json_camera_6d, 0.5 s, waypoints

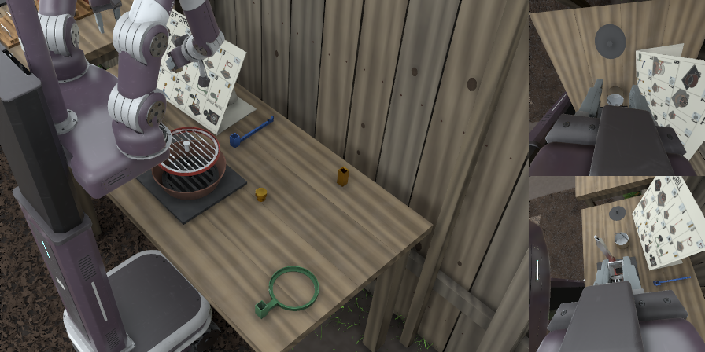R -248 -319 1722, -49 8 87, 75 -48 46, 24. L -514 -500 2057, 0 70 72, 89 -32 31, 50. Base. Camera 1427, 0 -69 -73
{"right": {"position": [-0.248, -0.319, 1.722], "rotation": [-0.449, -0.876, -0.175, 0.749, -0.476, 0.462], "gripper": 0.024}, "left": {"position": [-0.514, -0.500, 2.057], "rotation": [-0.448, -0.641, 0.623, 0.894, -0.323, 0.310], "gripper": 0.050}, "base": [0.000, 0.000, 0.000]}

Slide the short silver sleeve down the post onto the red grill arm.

{"right": {"position": [-0.317, -0.356, 1.730], "rotation": [-0.452, -0.876, -0.171, 0.749, -0.476, 0.460], "gripper": 0.013}, "left": {"position": [-0.514, -0.500, 2.056], "rotation": [-0.448, -0.642, 0.622, 0.894, -0.323, 0.310], "gripper": 0.050}, "base": [0.000, 0.000, 0.000]}
